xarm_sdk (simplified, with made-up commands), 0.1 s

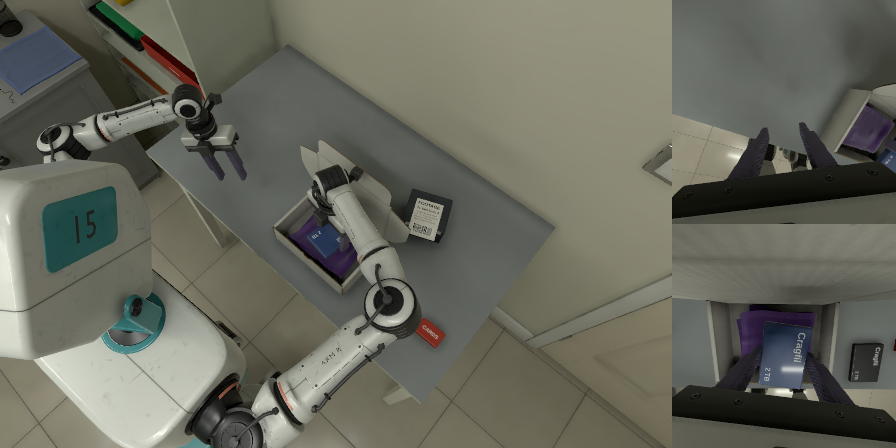R 500 -66 918, 0 -1 -100, -21 -98 1, 79. L 470 264 926, 0 -24 -97, 50 -84 21, 56. Base. Camera 146 -348 1932, 34 26 -90, 61 -79 0
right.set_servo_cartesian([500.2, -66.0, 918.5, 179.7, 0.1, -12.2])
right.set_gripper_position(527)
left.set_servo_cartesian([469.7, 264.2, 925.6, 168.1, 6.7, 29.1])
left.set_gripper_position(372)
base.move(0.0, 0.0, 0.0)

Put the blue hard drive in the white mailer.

right.set_servo_cartesian([514.1, -18.7, 913.5, 180.0, -0.2, -7.2])
right.set_gripper_position(469)
left.set_servo_cartesian([469.6, 264.3, 925.7, 168.0, 6.8, 29.1])
base.move(0.1, 0.0, 0.0)
